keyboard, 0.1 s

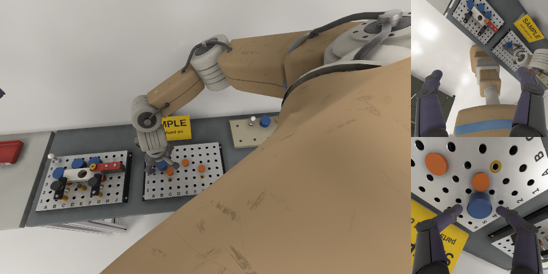R -166 669 272, -12 99 10, -63 0 -78, 58, tips 0 -37 146, 0 37 147. L -342 196 129, 0 100 0, 66 0 75, 126, tips 0 75 146, 0 -74 147. Base. Head -49 60. Camera 723, 0 87 50, 100 0 0

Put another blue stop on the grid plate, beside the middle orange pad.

R> d3 r8
